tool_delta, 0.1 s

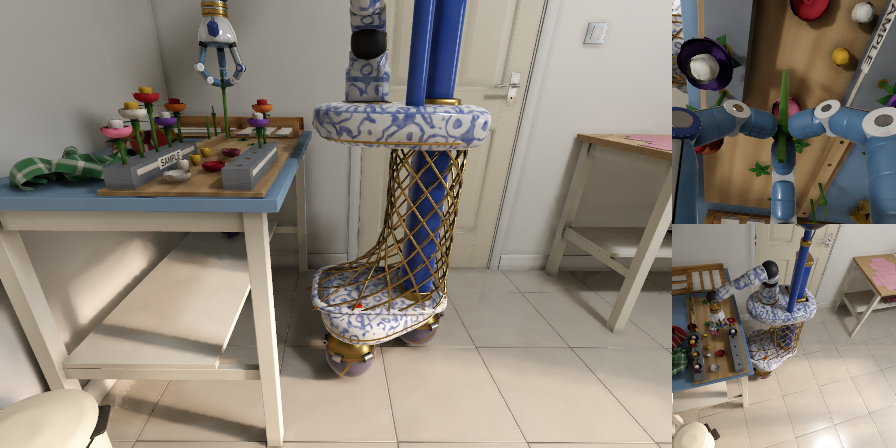R -283 7 893, -1 100 0, -95 -1 30, 11, tips 0 -14 132, 11 6 132, -12 6 132. Base. Camera 1015, 0 39 92, 100 -1 0

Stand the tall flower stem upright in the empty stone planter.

R522451500501500503489t500504498i493497495m506497496 B500500500
